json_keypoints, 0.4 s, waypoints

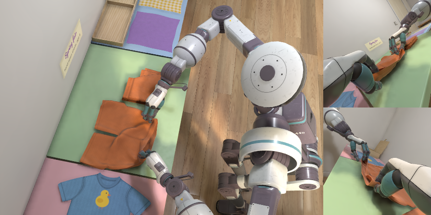R 616 -19 798, 10 46 -88, 46 77 45, 0, tips 20 52 152, 28 69 155, 6 66 153. L 582 211 808, 43 -34 -84, -65 52 -55, 21, tips 21 -37 153, 30 -79 154, 6 -79 154. Base. Camera 481 874 2389, 5 -52 -85, -98 -19 6
{"right": {"points": [603.5, -74.0, 903.5, 611.3, -26.6, 793.1, 620.4, -11.3, 802.1], "thumb": [20.0, 52.3, 151.5], "index": [27.9, 68.9, 154.7], "middle": [5.8, 66.4, 152.6]}, "left": {"points": [530.6, 252.3, 908.1, 568.4, 221.8, 796.4, 595.5, 200.2, 819.2], "thumb": [21.2, -37.0, 153.4], "index": [29.7, -78.9, 154.4], "middle": [5.6, -78.8, 154.5]}, "base": [0.0, 0.0, 0.000]}

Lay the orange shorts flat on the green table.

{"right": {"points": [603.3, -74.9, 904.5, 610.5, -28.7, 793.5, 620.8, -11.2, 803.7], "thumb": [21.4, 45.5, 153.7], "index": [29.4, 70.5, 154.8], "middle": [5.7, 70.5, 154.7]}, "left": {"points": [529.4, 262.6, 916.4, 557.1, 234.6, 800.0, 589.6, 203.2, 827.3], "thumb": [21.2, -32.2, 153.4], "index": [29.7, -83.8, 154.4], "middle": [5.6, -84.7, 154.5]}, "base": [0.1, -0.3, 0.000]}
